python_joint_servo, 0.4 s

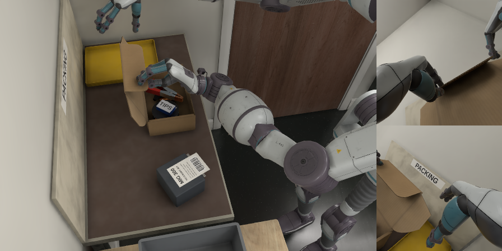R joints 5 50 29 86 82 -54 -39, 605 -722 1029, 42 7 -90, 89 16 43, 119, tips 22 -13 152, 30 130 153, 6 130 154. L joints 57 -13 -98 69 -65 -80 106, 617 -438 1025, 94 -24 -24, -23 7 -97, 1, tips 22 -47 152, 29 -69 155, 6 -70 154. Torso joints 565. Base. Camera 835 374 1888, -25 -55 -80, -91 42 0
right.servo_j([0.085, 0.871, 0.503, 1.498, 1.427, -0.938, -0.687])
right.gripper.move(0.119)
right.move_thumb(0.022, -0.013, 0.152)
right.move_index(0.030, 0.130, 0.153)
right.move_middle(0.006, 0.130, 0.154)
left.servo_j([0.989, -0.220, -1.707, 1.211, -1.129, -1.392, 1.851])
left.gripper.move(0.001)
left.move_thumb(0.022, -0.047, 0.152)
left.move_index(0.029, -0.069, 0.155)
left.move_middle(0.006, -0.070, 0.154)
torso.move(0.565)
base.move(0.000, 0.000, 0.000)

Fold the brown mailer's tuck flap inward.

right.servo_j([0.086, 0.872, 0.504, 1.499, 1.428, -0.939, -0.687])
right.gripper.move(0.098)
right.move_thumb(0.021, 0.002, 0.153)
right.move_index(0.030, 0.116, 0.154)
right.move_middle(0.006, 0.119, 0.154)
left.servo_j([0.944, -0.161, -1.619, 1.398, -1.081, -1.338, 1.682])
left.gripper.move(0.003)
left.move_thumb(0.021, -0.046, 0.152)
left.move_index(0.029, -0.070, 0.156)
